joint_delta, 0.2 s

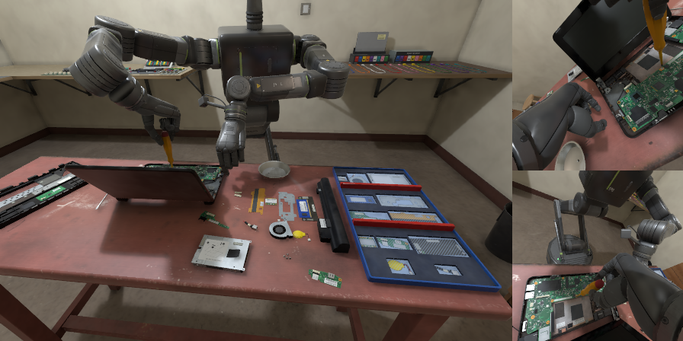R joints 119 44 -121 64 143 -103 -113, 495 -321 143, -11 -5 -99, -66 75 4, 8, tips 15 30 124, 15 61 126, 7 45 63, -10 43 56, -22 41 51. L joints 90 -2 -90 83 45 -75 71, 521 -161 43, 0 0 -100, -94 34 0, 9, tips 15 -30 125, 15 -64 126, 6 -43 75, -10 -40 66, -21 -39 60. Torso joints 174. Base. Camera 1098 -164 399, -83 12 -54, 16 99 -2

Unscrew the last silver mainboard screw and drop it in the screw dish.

R498607552584501644745492t501510498i502490497m500500500r500499501l500500500 L499501500500500501500501t500500500i500500500m500500500r500501499l500500499 B500500500
